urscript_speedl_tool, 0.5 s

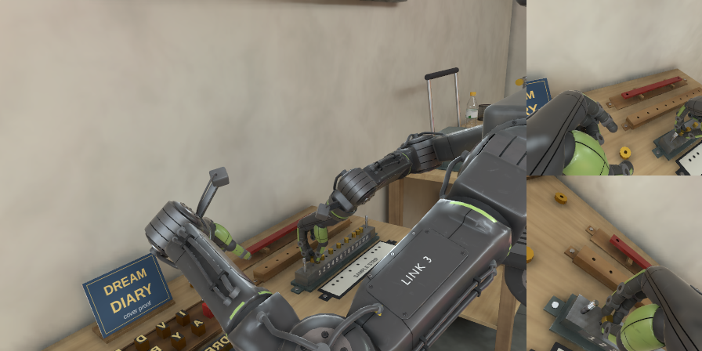R 82 474 864, -3 100 3, -73 -4 68, 2, tips 16 38 124, 24 57 126, 6 53 125, -10 42 56, -22 41 51. L -80 355 696, 59 70 39, 55 0 -84, 24, tips 15 -19 124, 15 -75 125, 6 -43 75, -10 -40 66, -21 -39 60. Base. Camera 538, -2 29 96, 100 8 0

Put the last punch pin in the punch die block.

speedl(in_tool([-0.001, -0.002, 0.019, 0.00, 0.00, 0.00]), a=5) # right
rq_move(236) # right
set_thumb([-0.002, -0.029, 0.007]) # right
set_index([0.003, 0.023, 0.005]) # right
set_middle([0.000, 0.014, 0.005]) # right
set_ring([0.000, -0.001, -0.001]) # right
set_little([0.000, 0.000, 0.000]) # right
speedl(in_tool([0.000, 0.000, 0.000, 0.00, 0.00, 0.00]), a=5) # left
rq_move(189) # left
set_thumb([0.000, 0.000, 0.000]) # left
set_index([0.000, 0.000, 0.000]) # left
set_middle([0.000, 0.000, 0.000]) # left
set_ring([0.000, 0.000, 0.000]) # left
set_little([0.000, 0.000, 0.000]) # left
set_base([0.000, 0.000, 0.000])
